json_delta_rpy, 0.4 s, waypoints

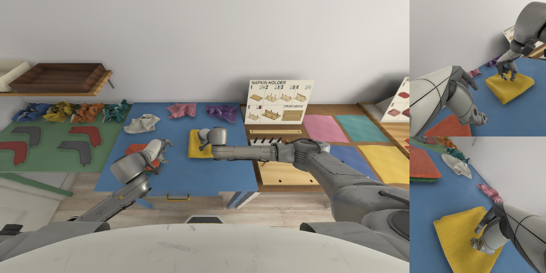R 565 9 840, 0 0 -100, 87 50 0, 4, tips 16 36 133, 17 67 135, 6 47 79, -11 43 70. L 450 175 943, 22 -25 -94, -96 12 -26, 41, tips 12 -11 134, 16 -91 135, 7 -47 81, -11 -44 71. Base. Head 0 54. Camera 127 1 1528, 58 0 -81, 0 -100 0

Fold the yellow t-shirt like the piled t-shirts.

{"right": {"position": {"x": -2.5, "y": 1.4, "z": -3.0}, "rotation": {"roll": -0.2, "pitch": 0.1, "yaw": 0.5}, "grip": 0.07, "thumb": {"thumb_x": 0.0, "thumb_y": -3.0, "thumb_z": 1.0}, "index": {"index_x": 0.0, "index_y": 1.0, "index_z": 1.0}, "middle": {"middle_x": 0.0, "middle_y": 0.0, "middle_z": 1.0}, "ring": {"ring_x": 0.0, "ring_y": 0.0, "ring_z": 1.0}}, "left": {"position": {"x": -8.4, "y": 1.1, "z": -0.4}, "rotation": {"roll": -0.1, "pitch": -0.1, "yaw": -0.4}, "grip": 0.45, "thumb": {"thumb_x": -0.6, "thumb_y": 3.7, "thumb_z": 0.0}, "index": {"index_x": 0.0, "index_y": -2.7, "index_z": 0.0}, "middle": {"middle_x": 0.0, "middle_y": 0.1, "middle_z": 0.0}, "ring": {"ring_x": 0.0, "ring_y": 0.3, "ring_z": 0.6}}}
